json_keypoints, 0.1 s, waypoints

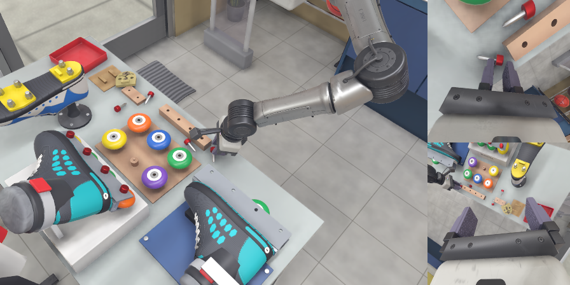R 485 -192 392, 54 43 -72, 56 -82 -7, 94. L 485 251 22, 4 -32 -95, -69 -69 20, 20. Camera 988 645 865, -47 -39 -79, -69 72 6
{"right": {"points": [419.7, -244.0, 479.0, 452.6, -145.5, 396.1, 516.8, -239.4, 388.4]}, "left": {"points": [480.4, 288.6, 135.6, 471.6, 236.6, 25.9, 499.4, 264.4, 17.8]}}

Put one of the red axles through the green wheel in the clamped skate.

{"right": {"points": [419.8, -244.0, 479.0, 452.6, -145.5, 396.2, 516.9, -239.3, 388.4]}, "left": {"points": [480.5, 288.4, 132.3, 479.2, 243.3, 20.6, 493.0, 257.4, 16.6]}}
